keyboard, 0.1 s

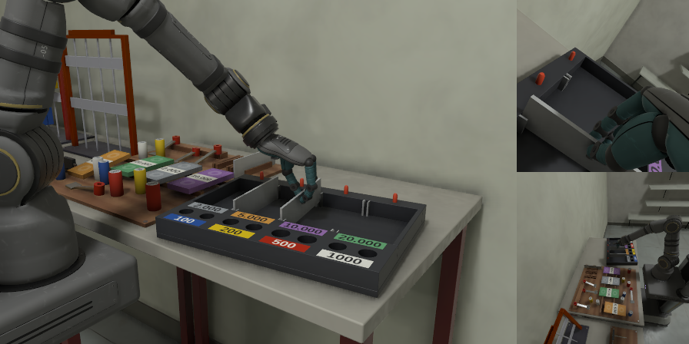R 74 271 769, 18 97 14, 82 -7 -57, 0, tips 11 34 104, 18 44 105, 1 45 106. Base. Camera 324, 0 29 96, 100 1 0

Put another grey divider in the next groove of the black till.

> f2
